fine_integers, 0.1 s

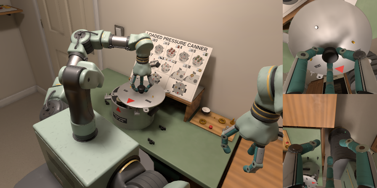R 294 -352 328, 0 0 -100, -93 36 0, 59, tips 0 -38 146, 32 19 146, -32 19 146. L 473 187 219, 1 0 -100, 18 -98 0, 36, tips 0 27 146, 22 -13 146, -23 -13 146. Base. Camera -167 -366 771, 62 53 -57, 67 -74 4
29396,-35227,32791,17694,-25915,-30,5896,0,-3757,14638,3236,1856,14616,-3232,1916,14618,47301,18678,21945,31275,2855,80,3633,0,2704,14597,2156,-1299,14581,-2276,-1316,14602,0,0,0

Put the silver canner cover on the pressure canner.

29374,-35234,32792,17694,-25913,-18,5908,0,-3763,14647,3262,1881,14623,-3257,1941,14625,47123,19847,22337,31317,2859,68,2163,0,-323,12989,-1350,871,11982,1255,946,12001,0,6,-2
